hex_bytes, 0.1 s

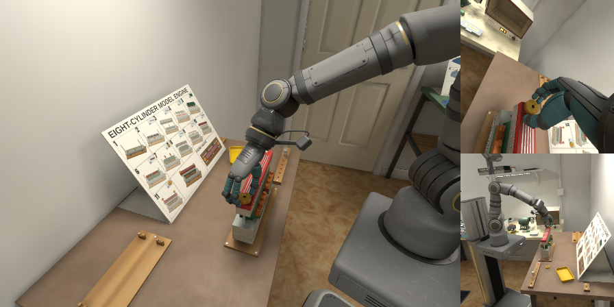R 27 351 372, 1 100 0, -78 1 -63, 33, tips 13 17 104, 20 62 105, 5 63 105. Base. Camera 521, -1 54 84, 100 1 0

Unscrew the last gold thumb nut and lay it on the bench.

80080080080C7F496894E800800800800800800800800800800800800
